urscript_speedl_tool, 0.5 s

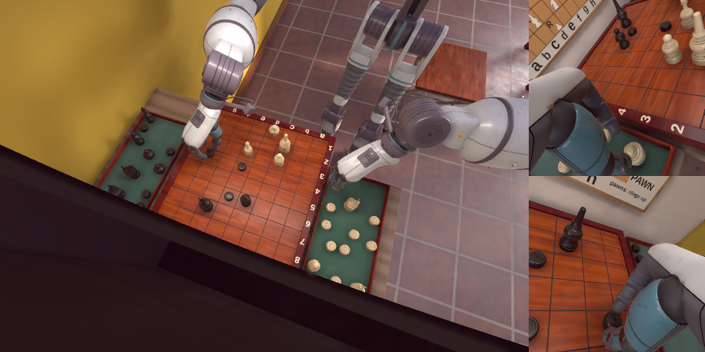R -181 680 362, 0 100 0, -76 0 -65, 12, tips 21 34 153, 23 79 156, 9 54 86. L 219 678 268, 0 100 0, 87 0 50, 15, tips 21 -33 154, 23 -83 155, 8 -54 92. Base. Camera 754, -1 93 38, 100 1 0

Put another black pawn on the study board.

speedl(in_tool([0.002, 0.000, 0.013, 0.00, 0.00, 0.00]), a=5) # right
rq_move(255) # right
set_thumb([0.000, 0.000, 0.000]) # right
set_index([0.000, 0.000, 0.000]) # right
set_middle([0.000, 0.000, 0.000]) # right
speedl(in_tool([0.000, 0.000, 0.022, 0.00, 0.00, 0.00]), a=5) # left
rq_move(222) # left
set_thumb([0.000, 0.000, 0.000]) # left
set_index([0.000, 0.000, 0.000]) # left
set_middle([0.000, 0.000, 0.000]) # left
set_base([0.000, 0.000, 0.000])
